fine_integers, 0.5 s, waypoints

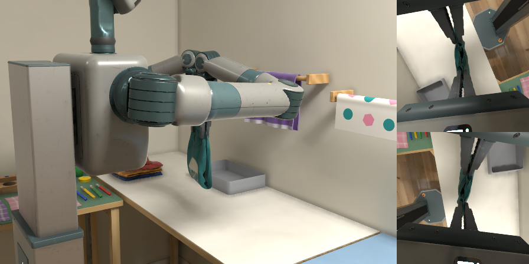R 480 152 308, 4 13 -99, 96 -28 0, 6. L 509 254 308, -4 -14 -99, -96 28 0, 6. Base. Camera -386 -1113 631, 54 82 -20, 83 -55 1
47956,15188,30760,-24457,-18319,-1764,588,50855,25432,30773,18116,-24281,1329,577,0,0,0

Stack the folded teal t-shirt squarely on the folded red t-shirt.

44698,28415,31812,-26149,-16020,-1971,425,49744,38149,31729,15711,-25849,1144,393,2,-10,6
